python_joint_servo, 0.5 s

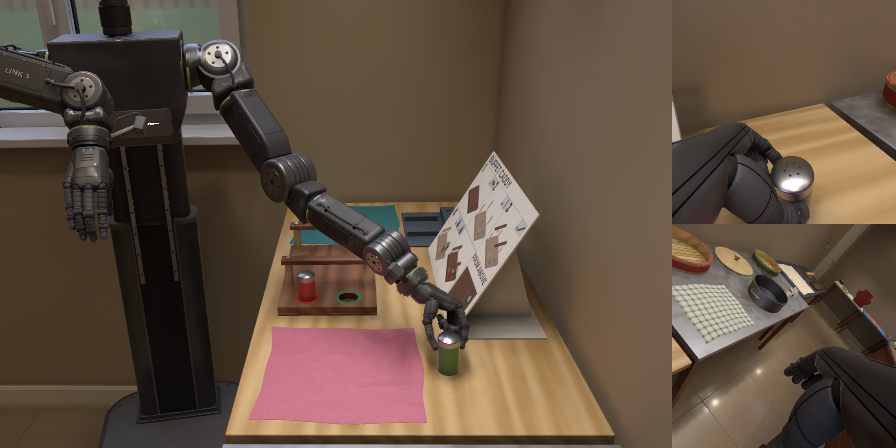R joints 109 15 -110 94 69 -67 86, 571 14 328, 0 0 -100, 100 0 0, 81, tips 13 -10 103, 18 89 104, 3 90 105, -11 90 102, -24 88 86. L joints 37 21 28 36 -18 -29 70, 621 576 57, 57 -6 -82, -15 -99 -4, 22, tips 13 -15 104, 13 -62 105, 6 -37 60, -8 -34 53, -18 -33 48. Torso joints 827. Base. Camera 1558 217 700, -91 15 -38, 18 98 -2
right.servo_j([1.900, 0.260, -1.923, 1.633, 1.210, -1.178, 1.500])
right.gripper.move(0.081)
right.move_thumb(0.013, -0.010, 0.103)
right.move_index(0.018, 0.089, 0.104)
right.move_middle(0.003, 0.090, 0.105)
right.move_ring(-0.011, 0.090, 0.102)
right.move_little(-0.024, 0.088, 0.086)
left.servo_j([0.649, 0.374, 0.484, 0.637, -0.322, -0.506, 1.215])
left.gripper.move(0.022)
left.move_thumb(0.013, -0.015, 0.104)
left.move_index(0.013, -0.062, 0.105)
left.move_middle(0.006, -0.037, 0.060)
left.move_ring(-0.008, -0.034, 0.053)
left.move_little(-0.018, -0.033, 0.048)
torso.move(0.827)
base.move(0.000, 0.000, 0.000)

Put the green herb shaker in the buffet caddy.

right.servo_j([1.901, 0.261, -1.923, 1.636, 1.209, -1.178, 1.502])
left.servo_j([0.361, 0.313, 0.510, 1.229, -0.057, -0.814, 1.011])
left.gripper.move(0.007)
left.move_thumb(0.014, -0.030, 0.102)
left.move_index(0.015, -0.046, 0.102)
left.move_middle(0.006, -0.037, 0.054)
left.move_ring(-0.008, -0.034, 0.050)
left.move_little(-0.017, -0.033, 0.045)
